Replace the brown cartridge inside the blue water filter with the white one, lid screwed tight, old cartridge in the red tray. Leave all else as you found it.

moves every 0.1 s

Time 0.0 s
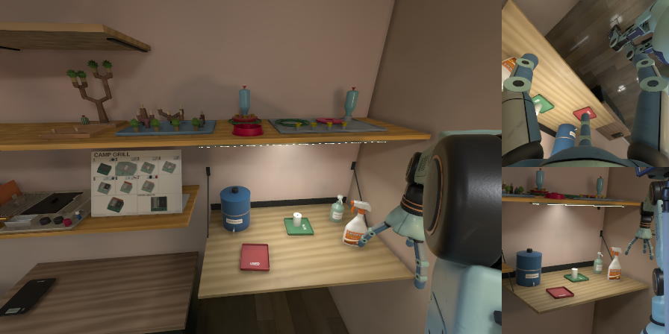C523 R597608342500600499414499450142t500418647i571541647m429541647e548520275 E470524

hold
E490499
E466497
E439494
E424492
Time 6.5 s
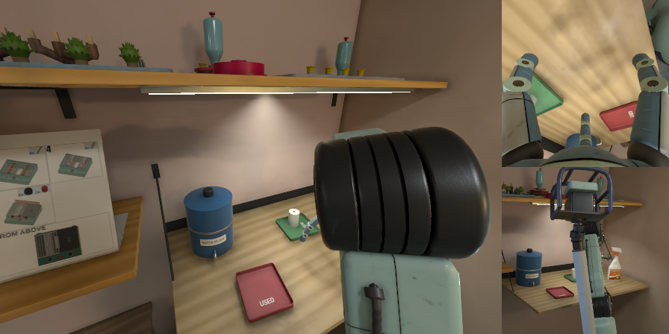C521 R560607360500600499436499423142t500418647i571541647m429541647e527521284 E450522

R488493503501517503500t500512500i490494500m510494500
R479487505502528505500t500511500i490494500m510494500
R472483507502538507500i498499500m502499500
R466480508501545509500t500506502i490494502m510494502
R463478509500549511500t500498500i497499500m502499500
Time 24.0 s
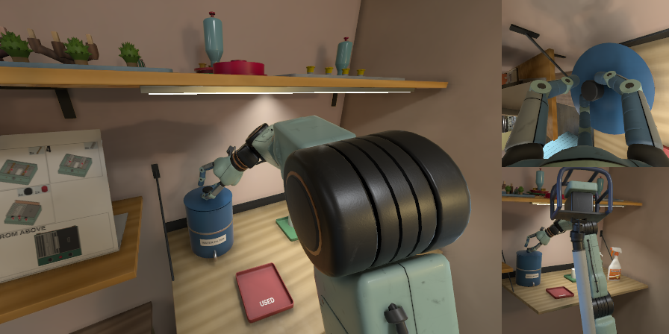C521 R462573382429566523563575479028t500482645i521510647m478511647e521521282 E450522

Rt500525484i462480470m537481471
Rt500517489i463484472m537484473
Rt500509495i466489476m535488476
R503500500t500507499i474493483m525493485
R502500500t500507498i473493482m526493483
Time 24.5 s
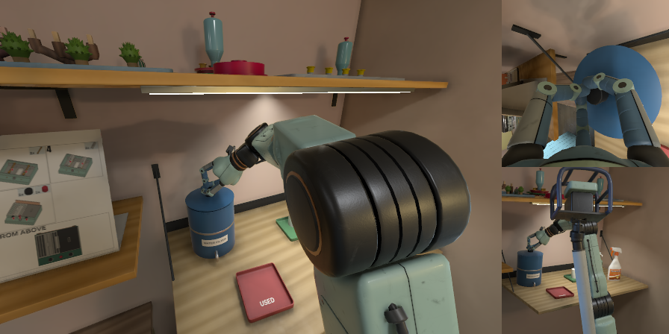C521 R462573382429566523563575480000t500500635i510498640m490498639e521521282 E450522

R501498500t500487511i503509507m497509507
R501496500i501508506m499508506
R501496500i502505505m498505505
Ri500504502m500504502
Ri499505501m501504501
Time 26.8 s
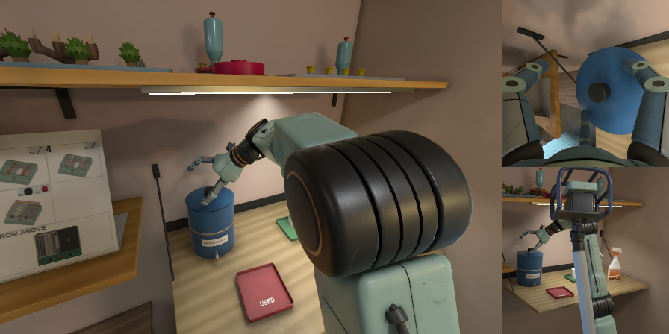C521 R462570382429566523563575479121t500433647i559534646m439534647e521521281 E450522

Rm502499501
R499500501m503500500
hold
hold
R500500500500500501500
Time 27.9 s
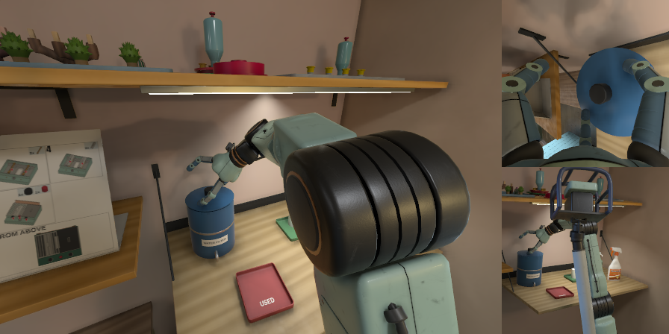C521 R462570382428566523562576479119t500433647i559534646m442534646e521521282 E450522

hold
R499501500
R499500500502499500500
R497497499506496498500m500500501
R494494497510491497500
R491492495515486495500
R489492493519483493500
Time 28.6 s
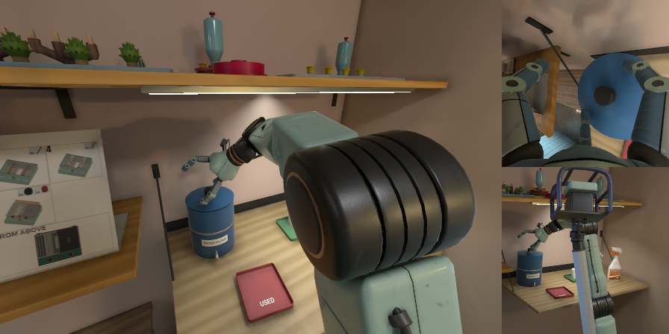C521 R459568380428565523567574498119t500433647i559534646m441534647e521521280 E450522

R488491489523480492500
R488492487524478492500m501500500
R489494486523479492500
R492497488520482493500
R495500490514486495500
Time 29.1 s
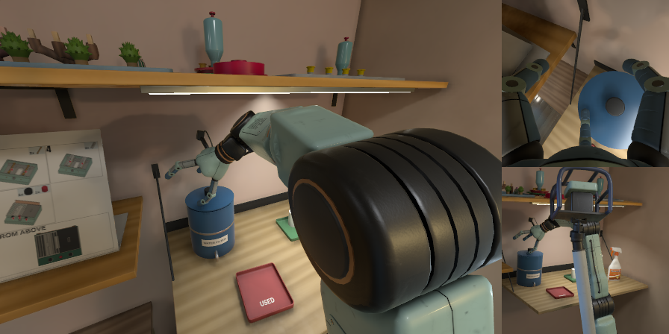C521 R453564374428566524567553552118t500433647i559534646m442533647e522519275 E450522

R497502494509491497500
R498503497
R499504499m499503499
Rm498503499
hold
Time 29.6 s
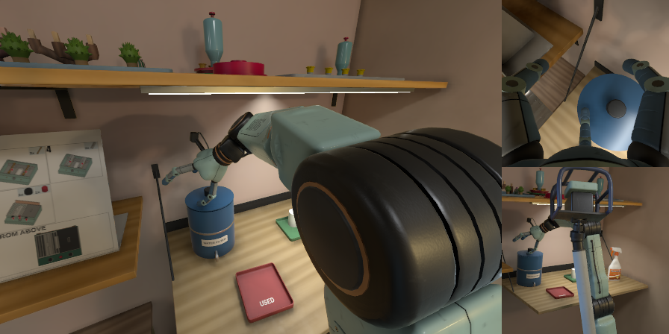C521 R453565372429566523563547562117t500433647i559534646m444531647e522519274 E450522

Rm496504500
R499502501500500501500m495505500
hold
Rm494505499
R501503501m494506499
R506504500m493506499
R512504499
R521503499m491509498
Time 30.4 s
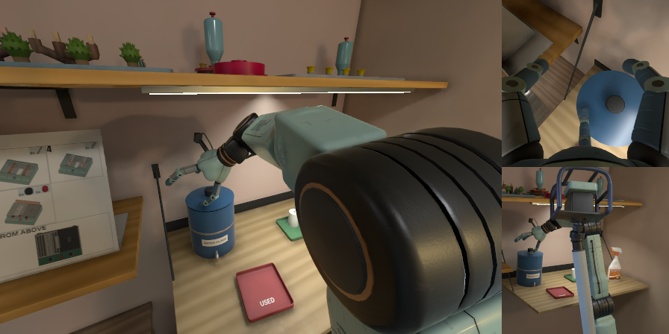C521 R456565371428565523563547562115t500433647i559534646m446529648e523519273 E450522

R527503503m489511497
R531503510m489512497
R529503519m488513496
R525503527m488515496
R518503532m489515496
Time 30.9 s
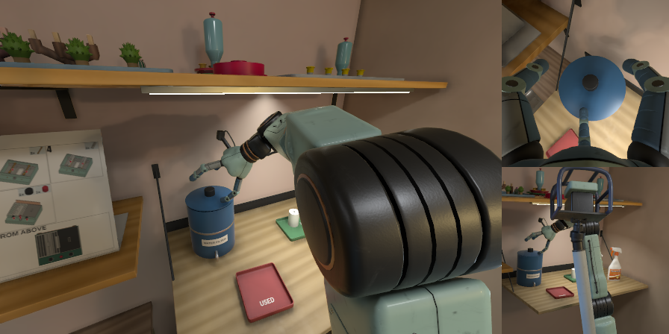C521 R469565378428565523563547562117t500433647i559534646m443529647e522520277 E450522

R510504536m489516496
R501504537m490516496
R492504537m490516496
R483504534
R475505528m491515497
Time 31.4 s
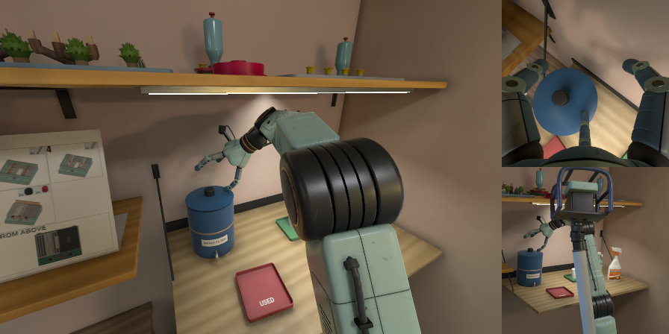C521 R467564397429566523563547561120t500433647i559534646m439533645e522525295 E450522

R469505521m493515497
R464506513
R462507505m494510498
R459508498i513503500m495507499
R460509490i522503500m493501500
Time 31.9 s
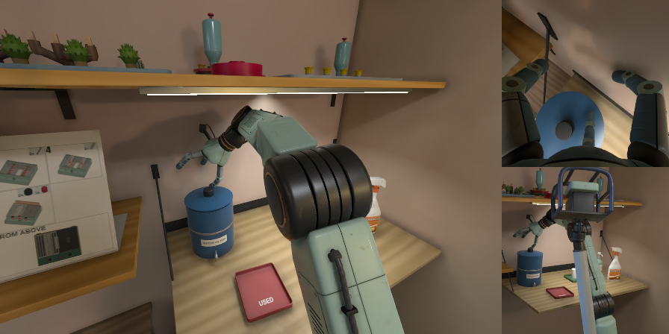C521 R451564398430567525565546561110t500433647i538533647m445546645e517529300 E450522

R465508481i528503499m491498500
R472507475i532503497m488496499
R482506470i530503495m486496499
R493506468i524503494m485496498
R505505466i510501497m484497498
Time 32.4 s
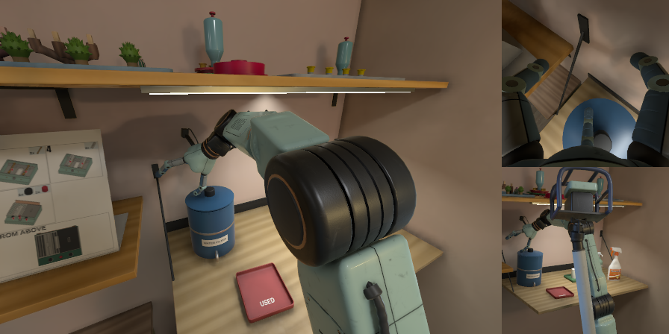C521 R443565382429566524564546562125t500433647i572536644m448536647e518523287 E450522

R513504469i492498502m483499497
R516503477i487498503m483502496
R515503486i488498503m483504496
Rm484506496
Rm484507496
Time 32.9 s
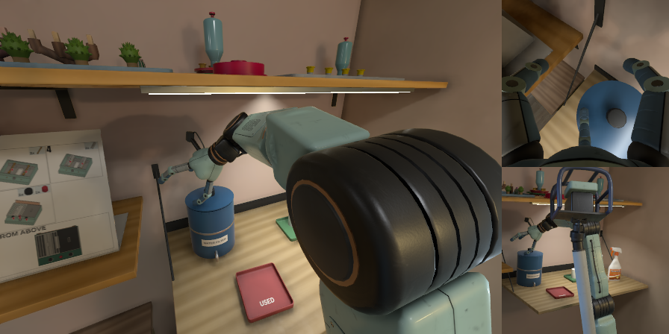C521 R449565373428565524563546562118t500433647i559534647m443530647e522520276 E450522

R500504500m485508496
Rm485509496
Rm484510496
Rm484511495
hold
Rm483512495
R502504500t500508500i494496500m501502499
R506504498t500512500i490495500m508497500
R509504497t500511500i490495500m510496500
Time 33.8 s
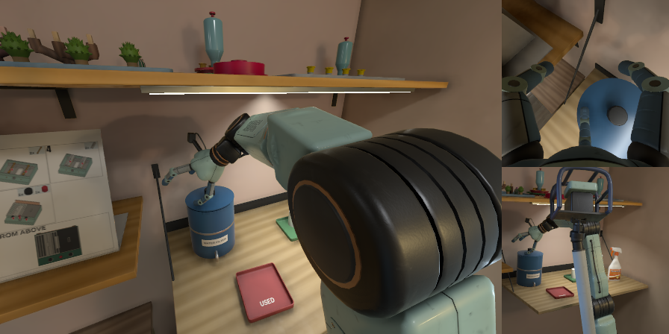C521 R451566372428565523563547562102t500442647i552530647m448529647e522519275 E450522

R508501497t500507500i490495500m511496500
R506498498499501500500i490494500m510495500
R503496501498502501500t500504500i490494500m510495500
R503496504494505502500t500506500i490494500m510494500
R505500509487512504500t500507500i490494500m510494500
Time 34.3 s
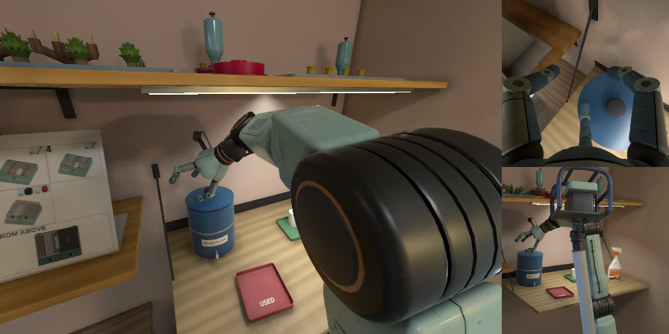C521 R453565373428565523564551557077t500449647i539523647m462522647e522519274 E450522

R507504513481518506500t500511500i490494500m510494500
R510507515477521508500t500512500i495497500m505497500
R511509514476522509500t500512500i495497500m504497500
R512510512476522508500t500505499i492495498m508495498
R510510509479519507500i498499500m502499500
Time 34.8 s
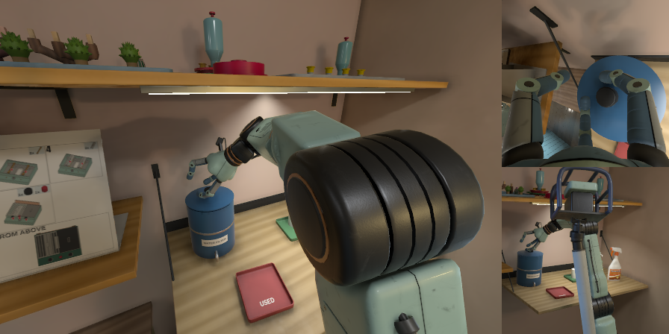C521 R459569380428566523567574500048t500465647i527515646m474515646e521521280 E450522

R509510507483515506500t500508498i492495497m508495497
R507509504488511504500t500501500i502501500m498502500
R505505501494506502500t500501501m497502501
R504503499t500499501
R504503499
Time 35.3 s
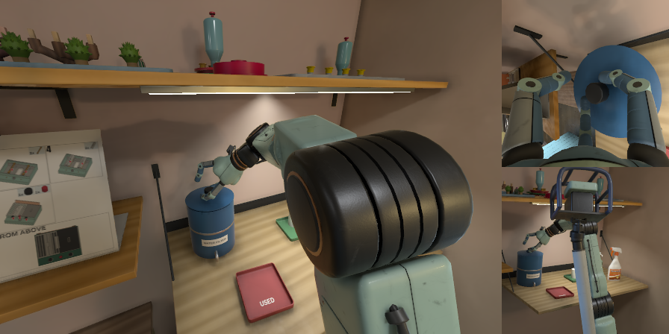C521 R462572381428565523562576479048t500467647i527516646m473516647e521521281 E450522

R504503499500500499500
R503503499
R503503499
R503503499i500501501m500502500
R503503499
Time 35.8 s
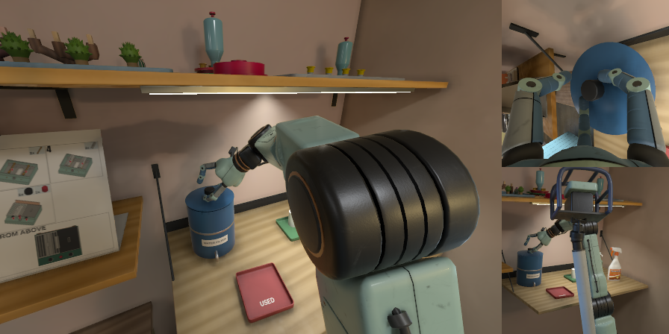C521 R464574381428566524562575479046t500468647i528513646m472513646e522521281 E450522

Rm500504500
R502502499i499504501m500505501
Ri499505501m500506501
R501502500i499506501m500507501
Ri499507501
Ri499507500m500508501
Ri499507500
Ri499508500m500508501
Rm500509501
Ri499508501
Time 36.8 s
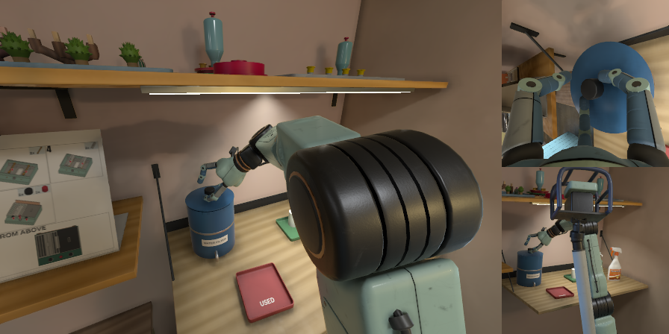C521 R464573381428565524562576479047t500468647i528514646m473514646e522521280 E450522

R501503500500498499500i499508501m500509501
R501503501500491499500i499509501m499510501
R501503502500485499500
R500504502499482499500i499508500
R500505501499484499500m500509500
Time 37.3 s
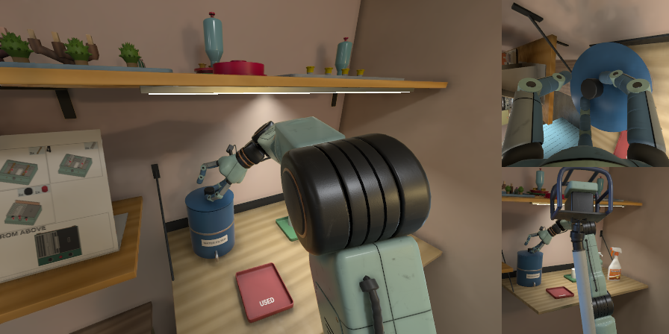C521 R464573381425566508566575493048t500468647i527517646m472516647e521523288 E450522

R499506501499490499500
hold
R499505501500499500500
Ri501506502m499509501
hold
Rt500508500i496498502m506501501
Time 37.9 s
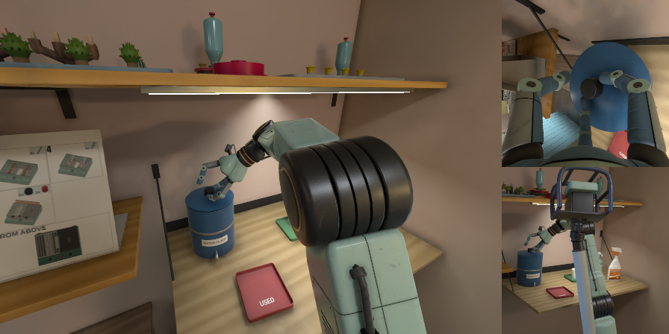C521 R465573381425566505566575497048t500468647i527517646m472516646e521524292 E450522

Rt500512500i492494501m509496501
Rt500511500i491494501m510495501
R498504501t500505500i494498500m507498500
Rt500501499i496500499m504501499
Rt500508496i486495494m514495494
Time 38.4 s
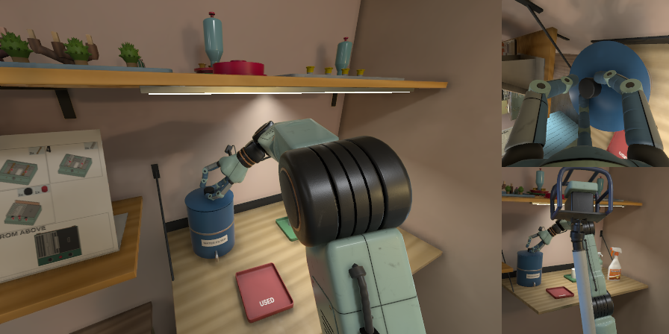C521 R465574381425567504566575497030t500480646i523510647m477510647e521524292 E450522

Rt500517491i475488486m525489486
Rt500524485i465483475m535483476
Rt500521486i462482470m539482471
Rt500518489i462482471m539483471
hold
Ri462483472
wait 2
R499499500
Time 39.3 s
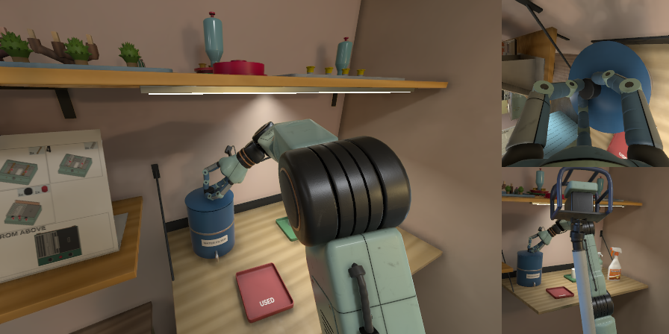C521 R465574381425566504566575497020t500490641i521508645m478507645e521525292 E450522

R499497500
R499495500t500517489i461484471m539485471
R500494500
hold
R500498499
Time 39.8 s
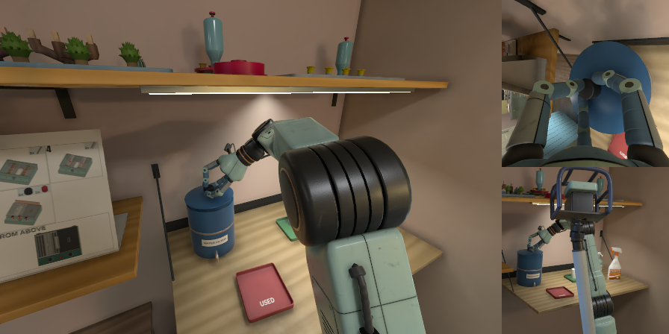C521 R464572381425566504566575497020t500490641i521508645m479507645e521525292 E450522

R500498499
hold
Rt500516490i461485471m540485471
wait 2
R500492500
R503485499500501500500
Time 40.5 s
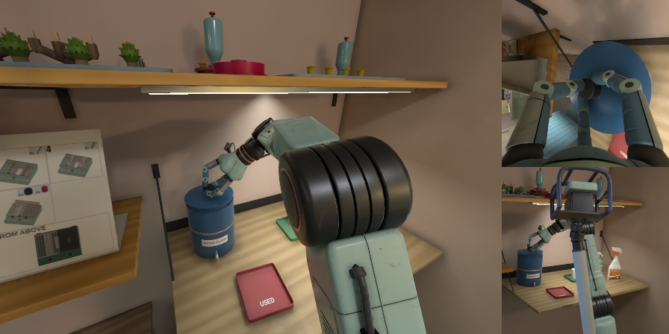C521 R464572381425566504566575497020t500490641i520508645m479508645e521524292 E450522

R515483495500503500500t500515491i460486471m541485470
R529485491500507500500
R540490487500510500500
R546496484500511500500
R549499484500511499500
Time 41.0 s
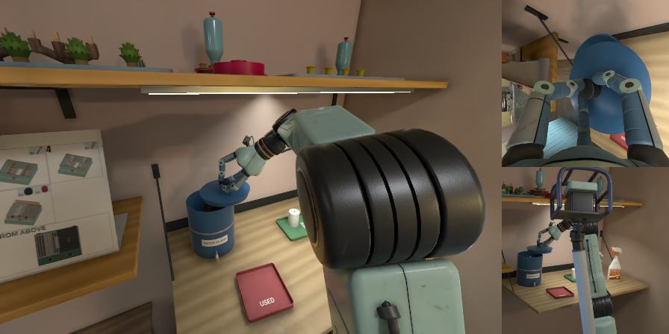C521 R481565376426566514565575488020t500490641i520508645m478508645e523520280 E450522

R551501484500512499500
R549503485499512499500t500514492i460486470m541486469
R548507485499512499500
R547516485500511500500
R544525486500510500500t500513493i460486471m541487471
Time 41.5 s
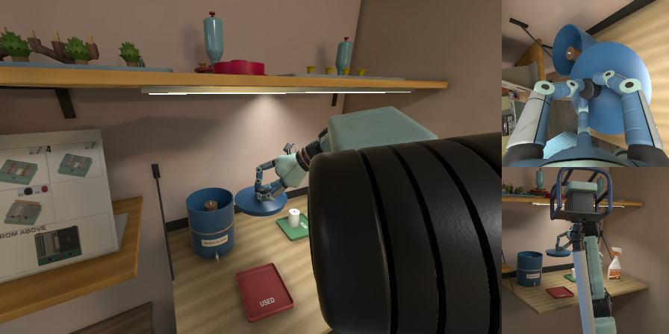C521 R505567369431566529561575474020t500490642i520508645m479508645e521518267 E450522

R539532488500509499500t500512493i461487472m540487472
R536536489499509499500
R535538489499509499500t500511493i462488474m539488473
R535538490500508499500t500510494m538488474
R534537490500508499500i463488475
